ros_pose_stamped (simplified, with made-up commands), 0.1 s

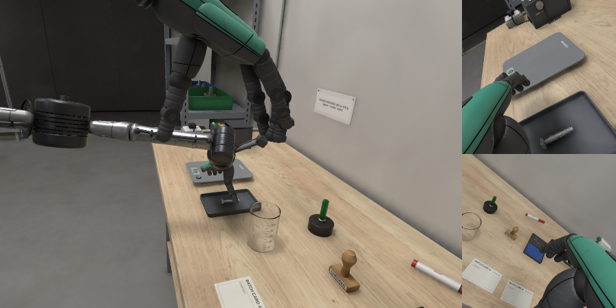R 511 7 349, 0 0 -100, 100 0 0, 96, tips 15 -12 123, 21 106 124, 4 106 125, -13 107 122, -28 104 102. L 659 386 52, 21 6 -98, 0 -100 -6, 96, tips 15 36 107, 21 -129 108, 4 -129 109, -13 -130 106, -30 -124 84. Camera 426 -265 432, 32 87 -37, 94 -32 6
right_pose: {position: {x: 0.5107, y: 0.0070, z: 0.3494}, orientation: {x: -0.707, y: -0.707, z: 0.000, w: 0.000}}
right_gripper: {position: 0.0960}
right_thumb: {thumb_x: 0.0149, thumb_y: -0.0120, thumb_z: 0.1231}
right_index: {index_x: 0.0211, index_y: 0.1056, index_z: 0.1242}
right_middle: {middle_x: 0.0039, middle_y: 0.1063, middle_z: 0.1253}
right_ring: {ring_x: -0.0126, ring_y: 0.1067, ring_z: 0.1216}
right_little: {little_x: -0.0281, little_y: 0.1043, little_z: 0.1022}
left_pose: {position: {x: 0.6595, y: 0.3858, z: 0.0523}, orientation: {x: -0.994, y: 0.002, z: -0.107, w: 0.029}}
left_gripper: {position: 0.0960}
left_thumb: {thumb_x: 0.0153, thumb_y: 0.0355, thumb_z: 0.1074}
left_index: {index_x: 0.0210, index_y: -0.1288, index_z: 0.1078}
left_middle: {middle_x: 0.0039, middle_y: -0.1292, middle_z: 0.1090}
left_ring: {ring_x: -0.0126, ring_y: -0.1297, ring_z: 0.1055}
left_little: {little_x: -0.0304, little_y: -0.1239, little_z: 0.0843}

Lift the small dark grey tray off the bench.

right_pose: {position: {x: 0.5110, y: 0.0071, z: 0.3492}, orientation: {x: -0.707, y: -0.707, z: 0.000, w: 0.000}}
left_pose: {position: {x: 0.6576, y: 0.3832, z: 0.0238}, orientation: {x: -0.994, y: 0.002, z: -0.108, w: 0.029}}
left_thumb: {thumb_x: 0.0152, thumb_y: 0.0298, thumb_z: 0.1121}
left_index: {index_x: 0.0210, index_y: -0.1206, index_z: 0.1144}
left_middle: {middle_x: 0.0039, middle_y: -0.1240, middle_z: 0.1136}
left_ring: {ring_x: -0.0127, ring_y: -0.1245, ring_z: 0.1096}
left_little: {little_x: -0.0286, little_y: -0.1177, little_z: 0.0925}
